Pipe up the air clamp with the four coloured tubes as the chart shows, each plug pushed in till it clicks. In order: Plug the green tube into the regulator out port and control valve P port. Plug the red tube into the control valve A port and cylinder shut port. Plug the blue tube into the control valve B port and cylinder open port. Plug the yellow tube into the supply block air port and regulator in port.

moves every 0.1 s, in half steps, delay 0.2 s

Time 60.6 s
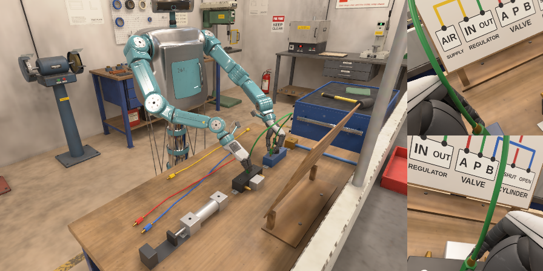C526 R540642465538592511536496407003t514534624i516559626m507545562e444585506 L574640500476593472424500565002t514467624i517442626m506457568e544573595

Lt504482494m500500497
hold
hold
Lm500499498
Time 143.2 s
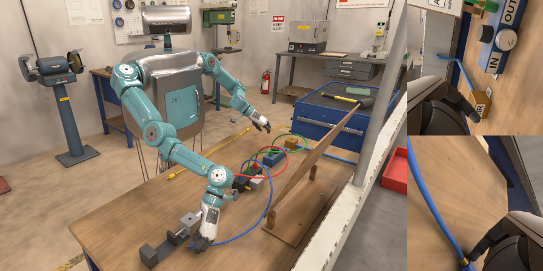C526 R487656382451587508502510401012t515528624i515565625m506544574e455593448 L576639551542581540427504568018t515476624i515429625m506457574e545600621

R498506502t500504500
Rt500500499i500497500
Rt501506498i502492497m500500499
Rt501512496i502486495m500500497
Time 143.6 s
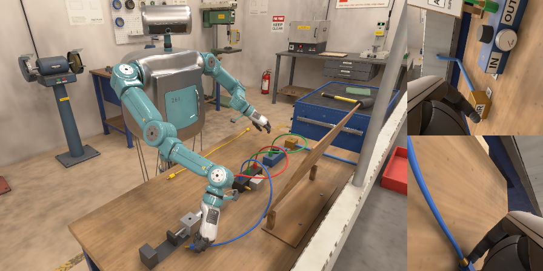C526 R487656382451587508502510401005t515533625i515562627m506544574e455593448 L576639551542581540427504568018t515476624i515429625m506457574e545600621

Rt502517494i503483493
Rm500500497
Rt502517495i503484494m500500497
Rt501512497i502489496m500500497
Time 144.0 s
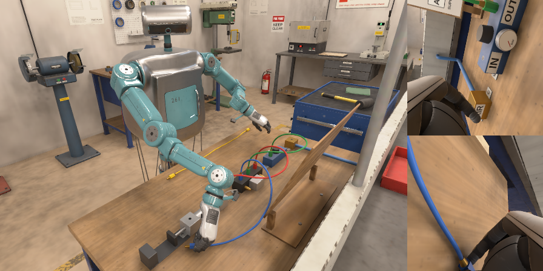C526 R487656382451587508502510401003t515534624i516559625m506544572e455593448 L576639551542581540427504568018t515476624i515429625m506457574e545600621

Rt501506498i501494498m500500497
Rt501506498m500500497
hold
R498502500500500498500m500499500
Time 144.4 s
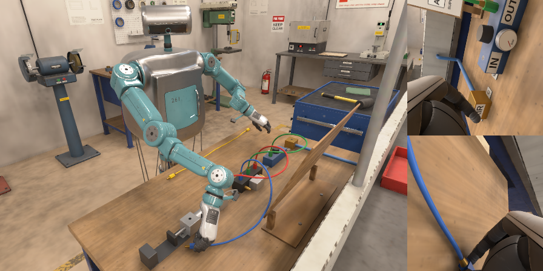C526 R487656382451587508502511401004t515533624i516560625m506544568e455593448 L576639551542581540427504568018t515476624i515429625m506457574e545600621

R498494502501500494500i501494499m500499502
R498484502502500486500
R494476499501500476500
R492474499502500468500
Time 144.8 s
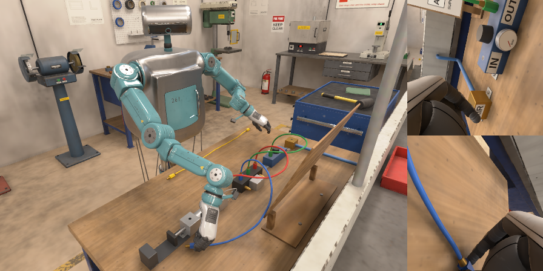C526 R487655382454589509503511401002t515534624i516559625m506543568e453594448 L576639551542581540427504568018t515476624i515429625m506457574e545600621

R492476499502500466500t500502500i501497499m500500499
R492476501502500466500t500502500i501497499
R494476501502500466500t499498502i500500501m500500505
R494484499502502478500t499499502
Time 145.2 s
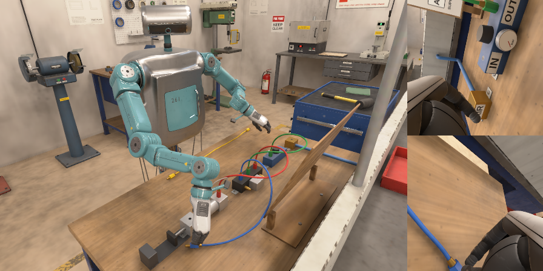C526 R487650382475596509505511401000t516539622i517553624m506543569e441603447 L576639551542581540427504568018t515476624i515429625m506457574e545600621

Rt499500502i499500502
R502500500500500500500t500503501i500497501
Rt500505500
Rt501509497i502491497
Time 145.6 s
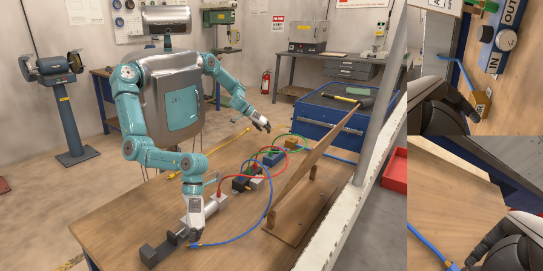C526 R486648382488599510506511401000t515538625i516554626m506543574e434606448 L576639551542581540427504568018t515476624i515429625m506457574e545600621

Rt501515494i502484494m500500497
R500500500498498504500t501510496i502489496m500500498
R502498500497496510500t500498499i500502499m500500499
R504500502494494519500t500487500i499514500m500500502
R506502505491492527500t500485500i498517500
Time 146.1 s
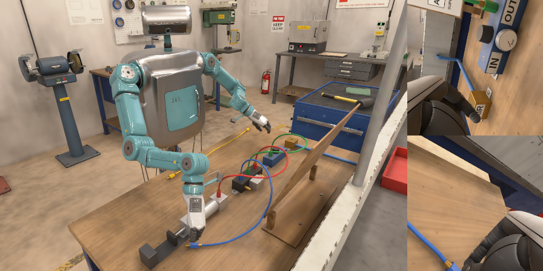C526 R486648382487599509507510401000t515542624i517551626m506543572e434606448 L576639551542581540427504568018t515476624i515429625m506457574e545600621

R506504505489490531500m500500502
R506506503489488531500
R506508503489488531500
R506510503489490529500
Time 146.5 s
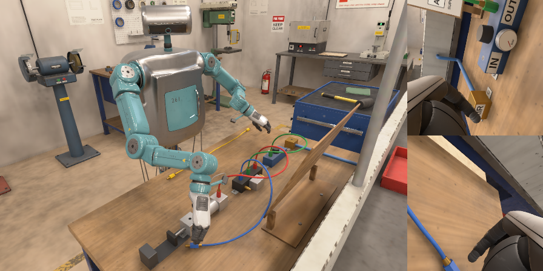C526 R487648383470595502511506401011t515528624i515566625m506543574e438604448 L576639551542581540427504568018t515476624i515429625m506457574e545600621

R506514505489490529500
R504516504489488531500
R504518502489488531500
R506522503489490529500
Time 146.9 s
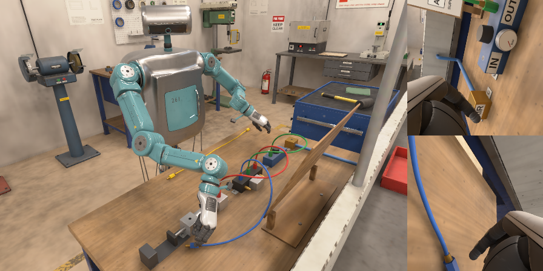C526 R487650383450586492518501402015t515526624i515568625m506543574e444602449 L576639551542581540427504568018t515476624i515429625m506457574e545600621

R504524502492492521500
R502528502495496511500
R500526500
R500520500
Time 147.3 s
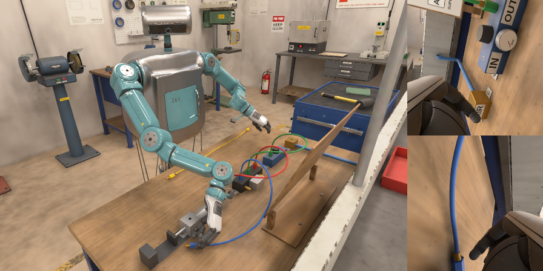C526 R487654383434573482525498403015t515526624i515568625m506543574e451600451 L576639551542581540427504568018t515476624i515429625m506457574e545600621

R500510500
hold
hold
Rt502504500i500496500
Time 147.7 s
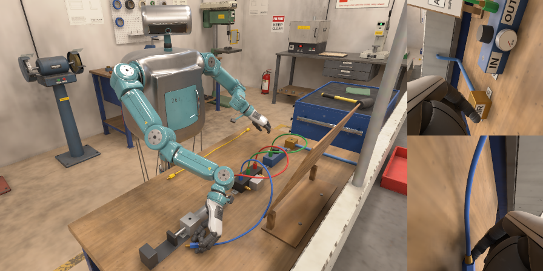C526 R487657383433571481526498403015t514526624i515568625m506543574e454599453 L576639551542581540427504568018t515476624i515429625m506457574e545600621

R498506500i500495500
Rt502505500i501494500
Ri501493500
Rt502504500i501493499
Rt501504500i501492499
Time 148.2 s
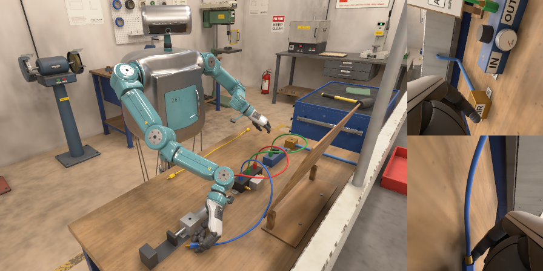C526 R487657383433571480526498403011t514529624i515566626m506543574e454599453 L576639551542581540427504568018t515476624i515429625m506457574e545600621

Rt501504500i501492499
R498506502t501500500i500497499
Rt502506498i502491497m500500499
Rt503513496i503485495m500500497
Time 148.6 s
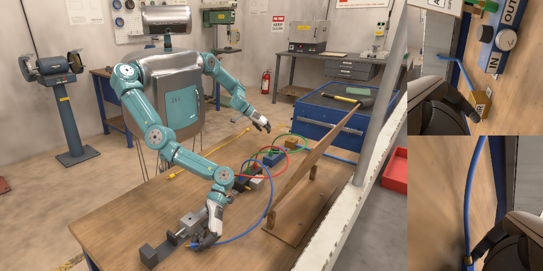C526 R487657383433571480526497403006t514531624i515562626m506543574e454599453 L576639551542581540427504568018t515476624i515429625m506457574e545600621

Rt503517495i503482494
Rm500500497
Rm500500497
Ri503483493m500500497
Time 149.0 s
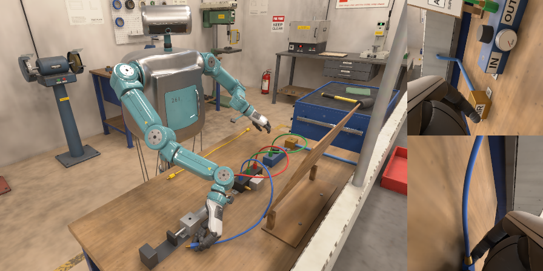C526 R487657383433571480526497403003t514534624i516560625m507544572e454599453 L576639551542581540427504568018t515476624i515429625m506457574e545600621

Rm500500497
Rm500500497
hold
R498504502502500498500t503518494i504481493m500500497
R498494502505500494500i504480492m500500497
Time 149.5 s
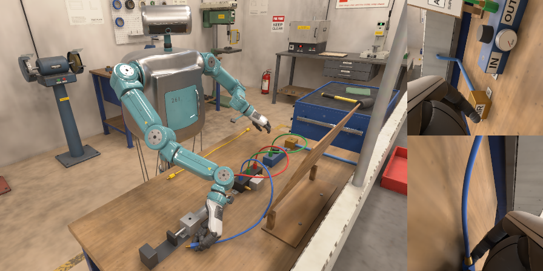C526 R487657383433571480526497403003t514534624i516559625m507544568e454599453 L576639551542581540427504568018t515476624i515429625m506457574e545600621

R498484502506500487500t503519493m500500497
R496476500509500477500t504518493i501481492
R492470499510500467500t504512496i498487495m500501498
R492468499510500463500t505507498i498492497
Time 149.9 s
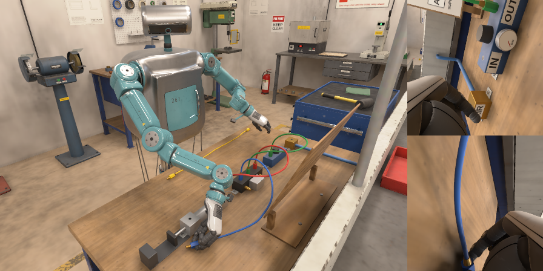C526 R487656383436575481526498403002t513534624i519558625m507544565e450601452 L576639551542581540427504568018t515476624i515429625m506457574e545600621

R492468499510502463500t506509498i500490497
R494468499510500465500t505511497
R492470499510500465500t502509498i501491498
R492472501510500463500i501491497
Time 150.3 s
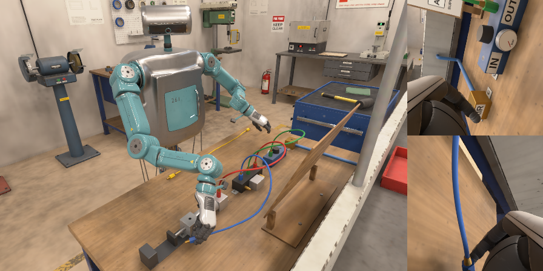C526 R487650383457590487525498403004t515533624i516559625m507545563e437606449 L576639551542581540427504568018t515476624i515429625m506457574e545600621

R492472501510500463500
R492474503510500463500e454510499
R492476503512500463500
R491478505512500463500
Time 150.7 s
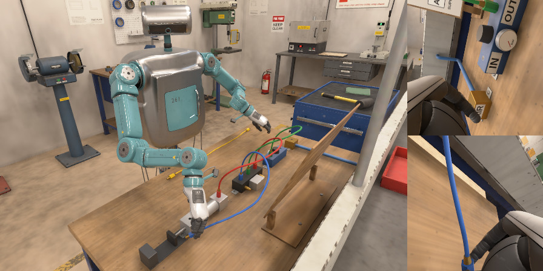C526 R486644384483598494525498403004t515532624i516559626m507545563e427610449 L576639551542581540427504568018t515476624i515429625m506457574e545600621

R491480505510502463500
R491482507510502463500
R489484507510502467500
R491486507507502471500
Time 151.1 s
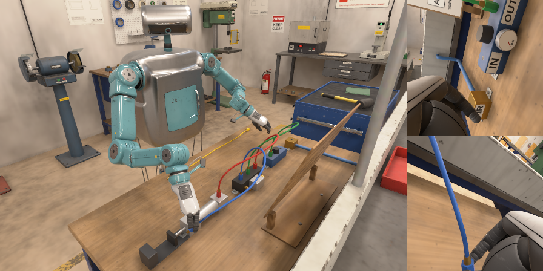C526 R486639385510599501524499403004t515532624i516559625m507545563e418612451 L576639551542581540427504568018t515476624i515429625m506457574e545600621

R493490505506502479500
R498496502503500488500
R500500500
hold
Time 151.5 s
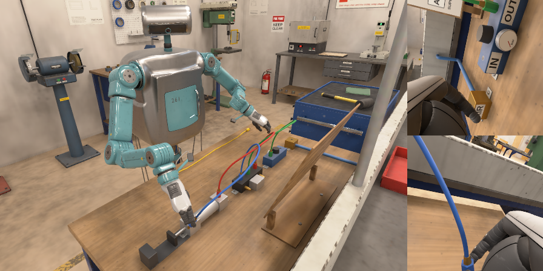C526 R485636387531595506523499403004t515532624i516559625m507545563e413615454 L576639551542581540427504568018t515476624i515429625m506457574e545600621

hold
hold
R498498502503502494500
R497496506504502484500t500510497
R495494510505502476500
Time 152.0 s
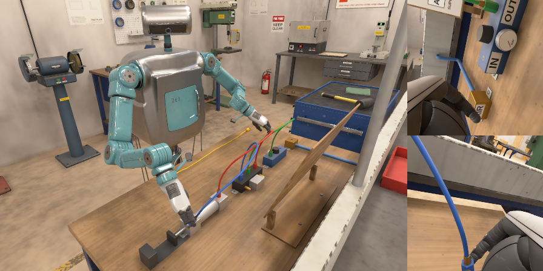C526 R485636387533594507523499403004t515532624i516559625m507545563e412615454 L576639551542581540427504568018t515476624i515429625m506457574e545600621

R493492511507502473500
R491492511507502471500
R491494513507504469500
R490496515507504469500
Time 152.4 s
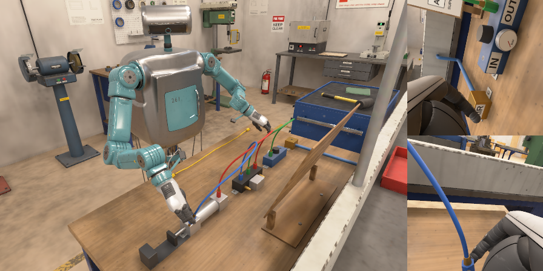C526 R484634388547588509521499402004t514533624i516559625m507545563e409617458 L576639551542581540427504568018t515476624i515429625m506457574e545600621

R490496517507504469500
R489498525507504471500
R488498533505504474500
R487500541502504484500
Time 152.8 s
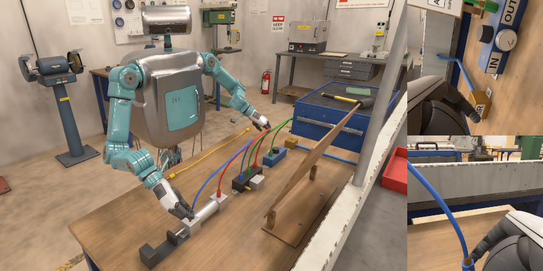C526 R483633392566574512518500402004t514533624i516559625m507545563e405621465 L576639551542581540427504568018t515476624i515429625m506457574e545600621

R487502543
R493502529
hold
hold
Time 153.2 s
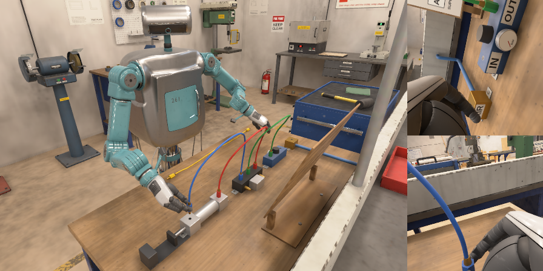C526 R481632400575566511516499401004t514533624i516559625m507545563e401624475 L576639551542581540427504568018t515476624i515429625m506457574e545600621

hold
hold
hold
hold
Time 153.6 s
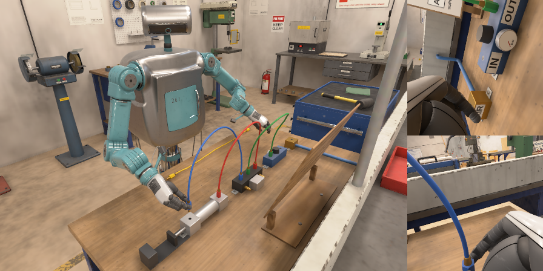C526 R480632401575566512516500401004t514533624i516559625m507545563e401624476 L576639551542581540427504568018t515476624i515429625m506457574e545600621

Rt503510497i502490497
hold
hold
hold
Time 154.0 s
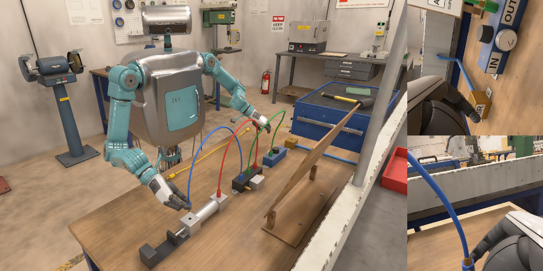C526 R480632401575566512516500401004t514533624i516559625m507545563e401624476 L576639551542581540427504568018t515476624i515429625m506457574e545600621

hold
hold
hold
hold
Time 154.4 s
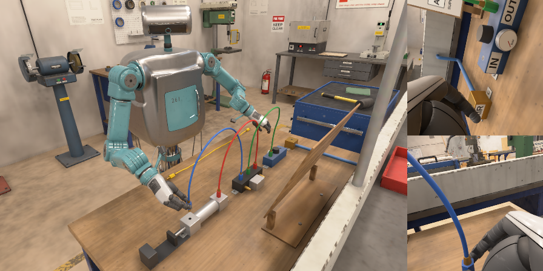C526 R480632401575566512516500401004t515533624i516559626m507545563e401624476 L576639551542581540427504568018t515476624i515429625m506457574e545600621

hold
hold
hold
hold
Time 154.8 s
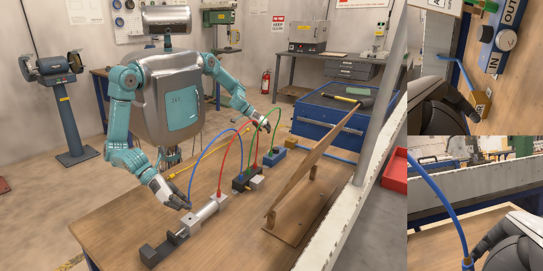C526 R480632401574566512516500401004t515533624i516559626m507545563e401624476 L576639551542581540427504568018t515476624i515429625m506457574e545600621

R500510498
R502522498
R502528498
R500528498t502508498i501491497
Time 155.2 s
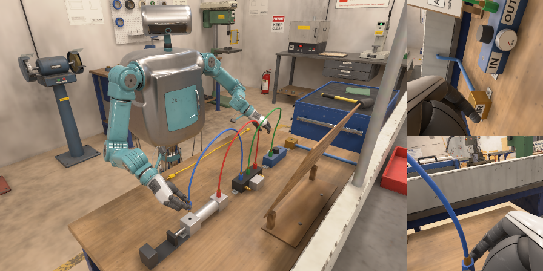C526 R480633401575566512516499401004t515533624i516559626m507545563e401624476 L576639551542581540427504568018t515476624i515429625m506457574e545600621

R500524500
R500520500
R500516500i501492497
R500512500500500502500
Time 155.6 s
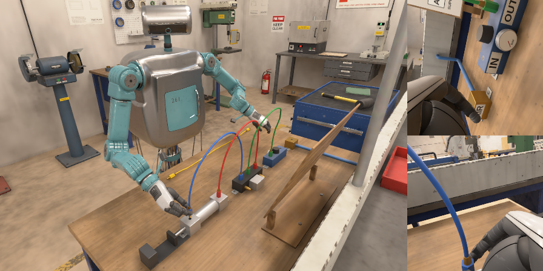C526 R481639400575566512516500401004t515533624i516559626m507545563e401625478 L576639551542581540427504568018t515476624i515429625m506457574e545600621

R502506502499500510500
R504502502496500520500
R504498502493498527500t501509497i501491497
R504498502493498531500t501511497i501489497
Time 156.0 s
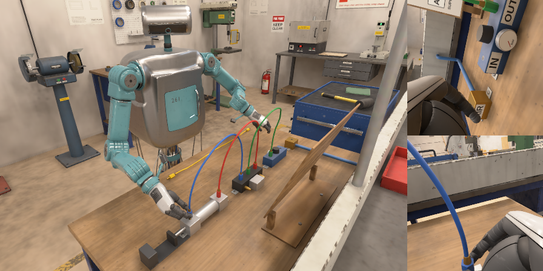C526 R481641401573568511516500401004t515533624i516559625m507545563e401625478 L576639551542581540427504568018t515476624i515429625m506457574e545600621

R504500502493500531500t501513496i502487496
R504500502493500531500t501508498i501492498
R504500502492500533500t500509497i501491497
R504500502495500532500t500511497i501489497
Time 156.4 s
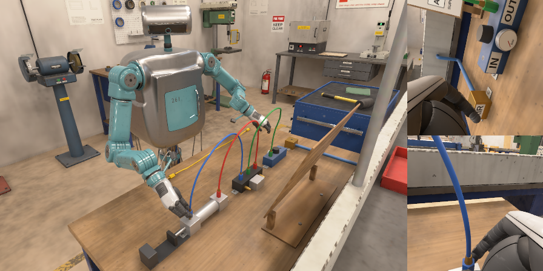C526 R481641401557582508517498401004t516533624i516559625m507545563e404624474 L576639551542581541427504568018t515476624i515429625m506457574e545600621

R502502502496500520500t500513496i502487496
R498506502t500514495i502485494
R498506502t500516494i503483493
Rt500517494i503481493
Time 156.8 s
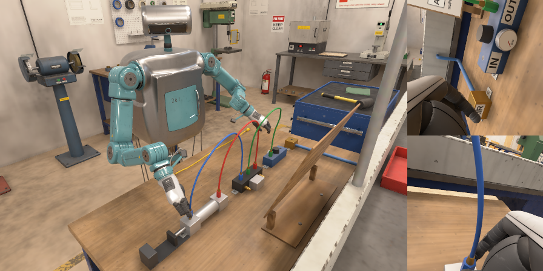C526 R481641401539592504517497402003t516534624i516559626m507545563e408623471 L576639551542581540427504568018t515476624i515429625m506457574e545600621

hold
hold
hold
R500508500t501523491i505475489
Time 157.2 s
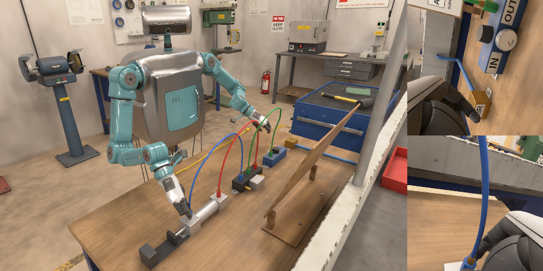C526 R481641401539592504517497402003t516534624i516559625m507545563e407623471 L576639551542581540427504568018t515476624i515429625m506457574e545600621

R500510500t501525489i505474487
R498514502t501526489i505472487
R498516502i505473487
R498520502
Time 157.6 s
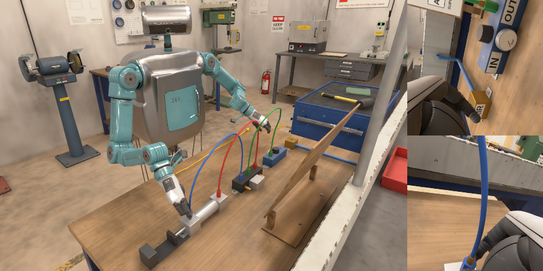C526 R481641401539592503517496402002t516534623i516558625m507545563e408623471 L576639551542581540427504568018t515476624i515429625m506457574e545600621

R500522504
R500516502
hold
hold
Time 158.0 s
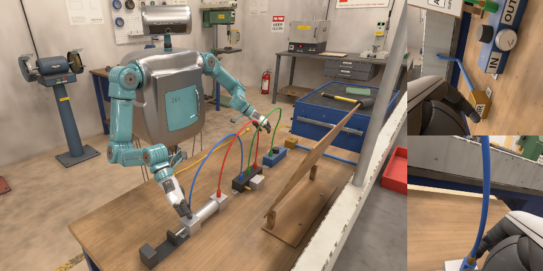C526 R481643401539592503517496402002t516535623i517559625m507545563e407624471 L576639551542581540427504568018t515476624i515429625m506457574e545600621

hold
R498518502t503536482i506463479
R498524504t504538480i507461477
R497530506t504538479i507461476
